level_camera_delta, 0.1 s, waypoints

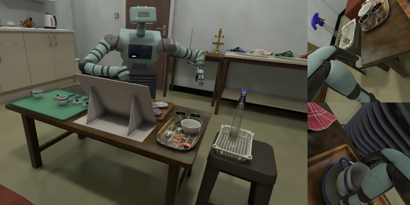R -185 443 1302, 0 100 0, 12 0 99, 68, tips 12 0 105, 18 80 106, 3 80 105. L 345 332 1325, 0 100 0, -10 0 100, 81, tips 13 11 103, 18 -89 104, 3 -89 105. Base. Camera 497, 2 36 93, 100 -6 0

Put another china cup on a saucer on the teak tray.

R501499500500498500503t500499500i500500500m500501500 L500499500499500499500t500499500i500501500m500500500 B500501500
